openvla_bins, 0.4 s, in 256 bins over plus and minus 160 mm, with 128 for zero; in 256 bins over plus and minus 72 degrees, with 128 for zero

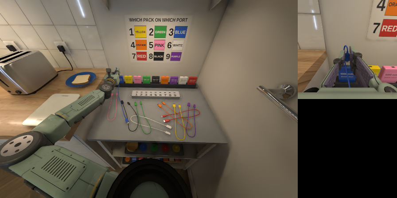R -243 -210 753, 3 -68 74, 100 0 -3, 12. Base. Head 1 45. Camera 529, 0 -71 -70

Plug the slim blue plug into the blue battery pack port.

129 132 130 128 128 128 0 128 128 128 128 128
